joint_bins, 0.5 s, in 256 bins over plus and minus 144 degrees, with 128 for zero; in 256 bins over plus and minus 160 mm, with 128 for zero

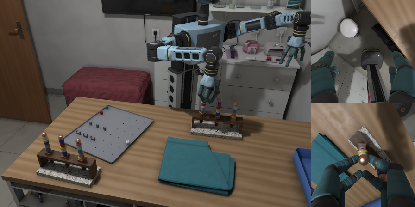R joints 105 61 -96 88 -83 98 111, 504 -353 1043, 0 0 -100, -9 100 0, 11, tips 19 -13 129, 19 14 130, -19 5 128, -19 -8 128. L joints 113 27 -96 62 -74 104 -54, 561 186 1140, 0 0 -100, 0 -100 0, 112, tips 19 66 131, 19 -66 131, -19 -66 131, -19 66 131. Torso joints 691. Base. Camera 1245 -1132 1657, -72 47 -52, 55 84 0

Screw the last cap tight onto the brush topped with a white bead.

129 130 127 129 128 128 161 0 128 128 128 128 128 128 128 128 128 128 128 128 128 128 128 128 128 128 128 255 128 128 128 128 128 128 128 128 128 128 128 128 128 128 128 128
